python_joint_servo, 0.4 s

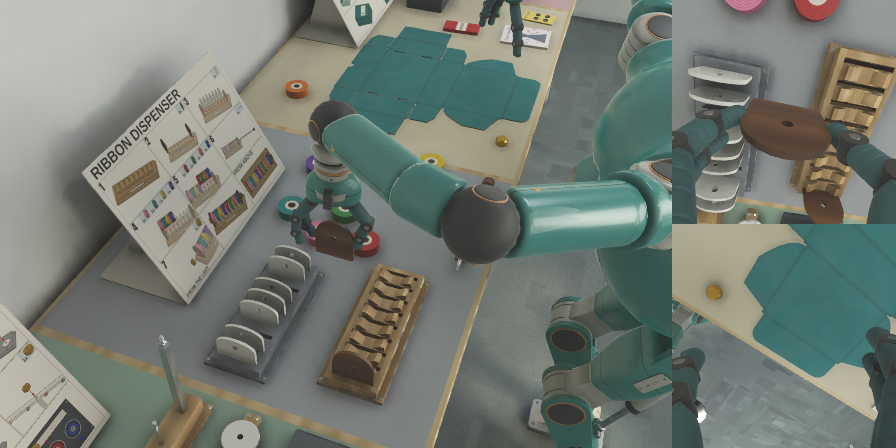R joints 120 114 -78 120 111 -96 89, 379 -401 983, 0 1 -100, 57 -82 -1, 126, tips 0 -75 146, 12 74 147, -12 74 147. L joints 124 75 -93 92 106 -83 46, 558 271 919, 2 0 -100, -100 -8 -2, 72, tips 0 43 145, 12 -38 147, -12 -54 147. Torso joints 382. Base. Camera 284 1079 1750, 23 -69 -68, -95 -31 -1
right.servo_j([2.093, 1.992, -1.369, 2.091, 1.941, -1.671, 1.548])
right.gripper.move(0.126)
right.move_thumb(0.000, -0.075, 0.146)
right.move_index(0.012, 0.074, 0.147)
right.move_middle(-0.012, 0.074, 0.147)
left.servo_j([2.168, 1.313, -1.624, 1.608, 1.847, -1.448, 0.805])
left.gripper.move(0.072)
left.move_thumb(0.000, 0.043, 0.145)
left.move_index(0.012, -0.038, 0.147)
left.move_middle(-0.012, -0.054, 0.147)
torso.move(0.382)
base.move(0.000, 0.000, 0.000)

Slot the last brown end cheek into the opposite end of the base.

right.servo_j([2.091, 1.991, -1.371, 2.091, 1.939, -1.668, 1.548])
left.servo_j([2.207, 1.396, -1.637, 1.968, 1.851, -1.406, 1.081])
left.gripper.move(0.057)
left.move_thumb(0.000, 0.030, 0.144)
left.move_index(0.012, -0.018, 0.144)
left.move_middle(-0.012, -0.055, 0.147)
